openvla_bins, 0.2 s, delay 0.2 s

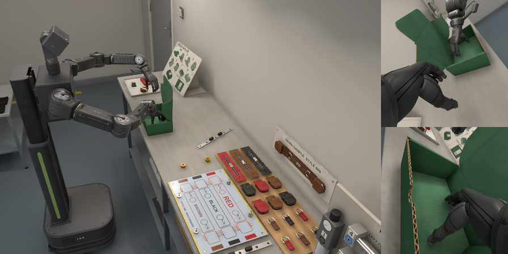R -212 -25 2039, -1 83 55, 45 -49 75, 81, tips 13 -10 103, 18 89 104, 3 89 106, -11 90 102, -24 88 86. L -264 -252 2178, 3 86 51, -70 -35 63, 56, tips 13 -4 105, 17 -72 105, 3 -72 105, -10 -72 102, -23 -74 92. Base. Camera 1947, 1 -83 -55

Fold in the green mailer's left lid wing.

128 128 128 128 128 128 255 128 128 128 128 128 128 128 128 128 128 128 128 128 128 128 144 126 131 129 120 122 155 128 124 128 128 131 128 128 130 128 128 128 128 128 128 128 128 128 128
